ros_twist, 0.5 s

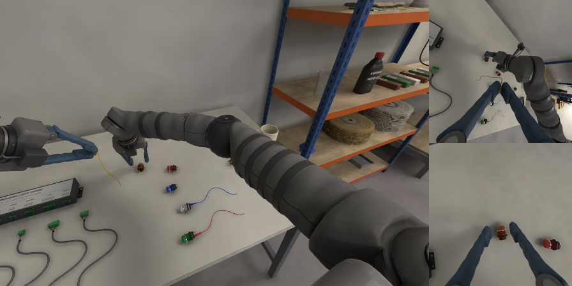R 747 -30 51, 37 -6 -93, -15 -99 0, 44. L 582 74 266, 46 -59 -67, 1 -75 66, 3. Camera 96 -40 589, 70 -36 -62, -46 -89 0

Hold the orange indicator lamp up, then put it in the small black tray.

right_twist: {linear: {x: 0.000, y: 0.000, z: -0.040}, angular: {x: 0.00, y: 0.00, z: 0.02}}
right_gripper: {position: 0.044}
left_twist: {linear: {x: 0.000, y: 0.000, z: 0.000}, angular: {x: 0.00, y: 0.00, z: 0.00}}
left_gripper: {position: 0.000}
